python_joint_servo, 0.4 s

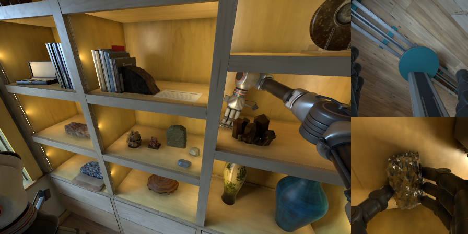R joints 104 46 -97 41 -74 97 34, 684 -455 1129, 6 20 -98, -80 59 7, 38, tips 0 -30 145, 23 24 146, 0 25 146, -23 22 146. L joints 103 57 -101 128 -85 80 -19, 384 213 1015, 5 -9 -99, 1 -100 9, 126, tips 0 76 145, 23 -74 147, 0 -74 147, -23 -74 147. Torso joints 706. Base. Camera 139 -25 1468, 87 -24 -43, -27 -96 0
right.servo_j([1.813, 0.796, -1.690, 0.716, -1.298, 1.691, 0.589])
right.gripper.move(0.038)
right.move_thumb(0.000, -0.030, 0.145)
right.move_index(0.023, 0.024, 0.146)
right.move_middle(0.000, 0.025, 0.146)
right.move_ring(-0.023, 0.022, 0.146)
left.servo_j([1.798, 0.994, -1.762, 2.242, -1.491, 1.389, -0.325])
left.gripper.move(0.126)
left.move_thumb(0.000, 0.076, 0.145)
left.move_index(0.023, -0.074, 0.147)
left.move_middle(0.000, -0.074, 0.147)
left.move_ring(-0.023, -0.074, 0.147)
torso.move(0.706)
base.move(0.000, 0.000, 0.000)

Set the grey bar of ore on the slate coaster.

right.servo_j([1.817, 0.792, -1.681, 0.696, -1.289, 1.689, 0.600])
right.gripper.move(0.022)
right.move_thumb(0.000, -0.006, 0.137)
right.move_index(0.023, 0.013, 0.143)
right.move_middle(0.000, 0.013, 0.143)
right.move_ring(-0.023, 0.013, 0.143)
left.servo_j([1.799, 0.997, -1.762, 2.245, -1.492, 1.389, -0.325])
